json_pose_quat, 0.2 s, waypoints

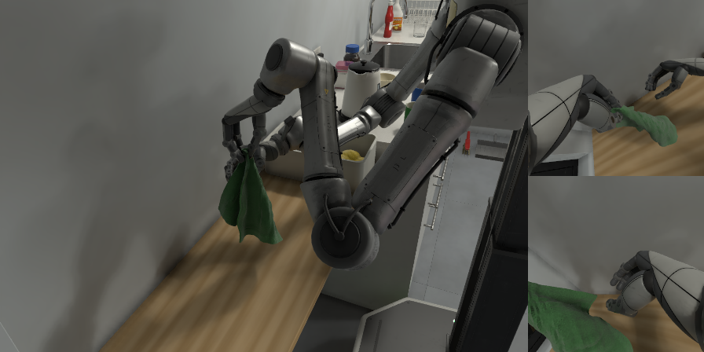R 578 213 231, -5 94 -34, 100 5 0, 28, tips 15 29 134, 25 73 136, 6 72 135, -11 73 131. L 499 306 372, -4 10 -99, -100 0 4, 0, tips 19 -50 131, 24 -65 136, 6 -61 135, -11 -56 131. Camera 139 1014 818, 35 -77 -54, -92 -38 -6
{"right": {"position": [0.578, 0.213, 0.231], "rotation": [0.415, -0.564, -0.595, -0.395], "gripper": 0.028, "thumb": [0.015, 0.029, 0.134], "index": [0.025, 0.073, 0.136], "middle": [0.006, 0.072, 0.135], "ring": [-0.011, 0.073, 0.131]}, "left": {"position": [0.499, 0.306, 0.372], "rotation": [0.024, -0.704, 0.708, 0.049], "gripper": 0.000, "thumb": [0.019, -0.050, 0.131], "index": [0.024, -0.065, 0.136], "middle": [0.006, -0.061, 0.135], "ring": [-0.011, -0.056, 0.131]}}

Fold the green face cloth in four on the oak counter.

{"right": {"position": [0.577, 0.213, 0.231]}, "left": {"thumb": [0.021, -0.073, 0.120], "index": [0.022, -0.044, 0.127], "middle": [0.006, -0.050, 0.130]}}
